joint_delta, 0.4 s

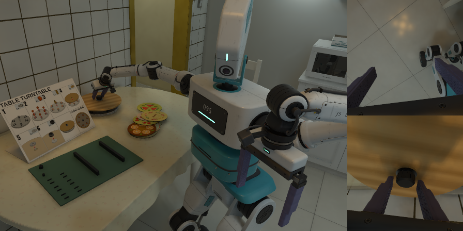R joints 22 87 -38 43 71 -48 48, 288 -937 85, 10 -62 -78, 99 16 0, 51. L joints 24 126 2 118 133 -98 24, 270 385 342, 0 0 -100, 0 -100 0, 128. Torso joints 307. Base. Camera 717 690 820, -47 -75 -47, -86 51 5

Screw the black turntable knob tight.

R503502502502499494495509 B500500500
